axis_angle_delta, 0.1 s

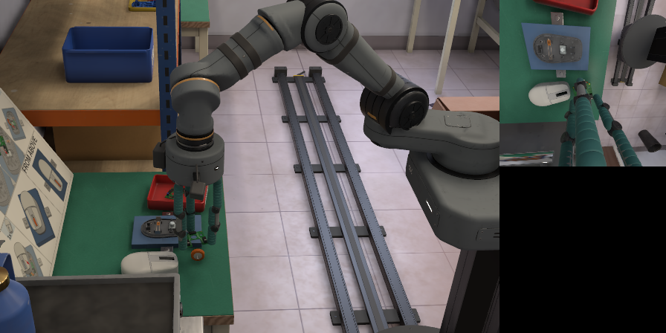R 605 134 66, 1 0 -100, -71 -70 0, 47. Camera 610 1131 851, -9 -84 -54, -100 8 4

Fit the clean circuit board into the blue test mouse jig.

position: 0.9 -2.1 0.0; rotation: 0.00 0.00 1.00 17.5; gripper: 3.9
